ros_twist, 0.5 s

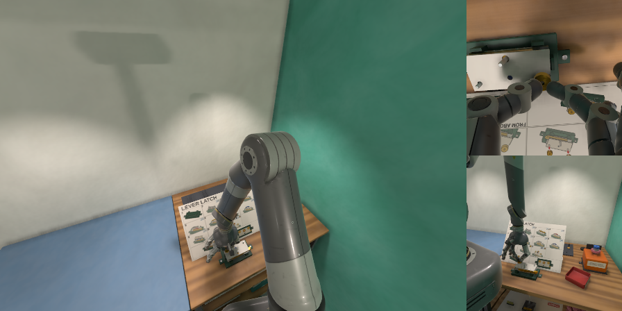R 421 120 82, 1 0 -100, -12 99 0, 4, tips 0 -15 173, 30 95 176, 0 13 175, -30 95 176. Base. Camera 27 144 906, 82 -13 -56, -15 -99 0

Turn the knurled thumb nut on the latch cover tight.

twist: {linear: {x: 0.000, y: 0.000, z: 0.000}, angular: {x: 0.00, y: 0.00, z: 0.00}}
gripper: {position: 0.039}
thumb: {thumb_x: 0.000, thumb_y: -0.060, thumb_z: 0.016}
index: {index_x: 0.000, index_y: 0.048, index_z: -0.032}
middle: {middle_x: 0.000, middle_y: 0.074, middle_z: 0.027}
ring: {ring_x: 0.000, ring_y: 0.051, ring_z: -0.034}
cmd_vel: {linear: {x: 0.000, y: 0.000}, angular: {z: 0.000}}
